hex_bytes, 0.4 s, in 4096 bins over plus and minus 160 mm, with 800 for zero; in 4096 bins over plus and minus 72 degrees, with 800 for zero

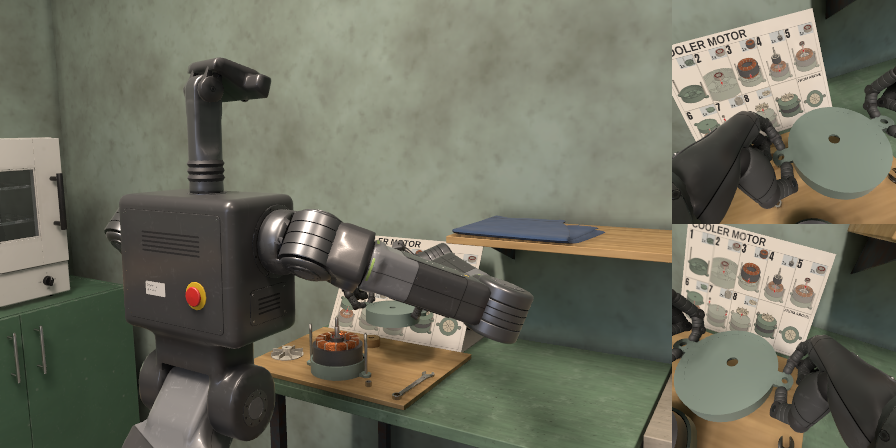R 192 456 1516, -33 90 30, 58 -6 81, 10, tips 18 29 107, 18 63 108, 6 45 63, -10 43 56, -22 42 51. L 69 456 1601, 39 90 -20, -54 5 -84, 8, tips 18 -30 107, 18 -62 108, 7 -45 63, -10 -42 56, -22 -42 51. Base. Camera 595, 0 15 99, 100 2 0

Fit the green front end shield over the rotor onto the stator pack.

A7752973080280C7F5FFF8008008008008008008008008008008008008008008006FEAC6582800800800FFF800800800800800800800800800800800800800800800800800800
